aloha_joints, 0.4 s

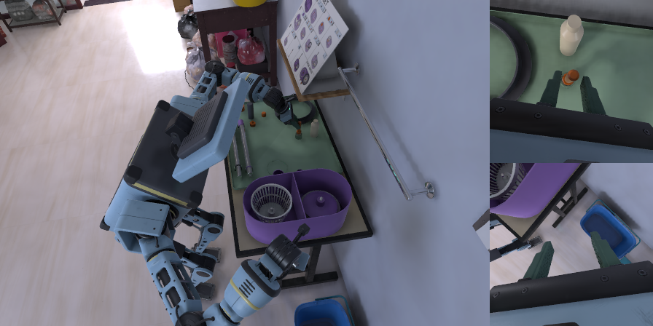R joints 117 56 -58 103 101 -96 -21, 524 -257 967, 12 35 -93, 95 -32 0, 60. L joints 109 90 -83 117 64 -56 42, 514 487 819, 56 7 -82, 12 -99 0, 31. Torso joints 297. Base. Camera 511 -683 1959, -15 62 -77, 99 14 -7
[1.904, 1.571, -1.441, 2.037, 1.120, -0.971, 0.736, 0.29, 2.045, 0.969, -1.014, 1.806, 1.766, -1.683, -0.372, 0.55, 0.297, 0.000, 0.000, 0.000]

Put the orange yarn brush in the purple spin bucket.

[1.899, 1.562, -1.444, 2.027, 1.113, -0.962, 0.739, 0.00, 2.045, 0.969, -1.014, 1.805, 1.766, -1.683, -0.373, 0.55, 0.297, 0.000, 0.000, 0.000]
